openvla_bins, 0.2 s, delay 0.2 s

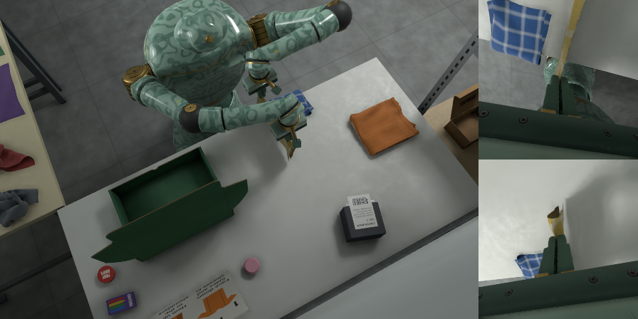R 170 -76 1380, 11 36 93, -88 47 -8, 2. L 80 -237 1449, 10 34 93, -88 47 -7, 2. Base. Camera 2210, -5 -37 -93

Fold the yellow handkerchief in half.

128 128 128 128 128 128 0 128 128 128 128 128 128 0 128 128 128
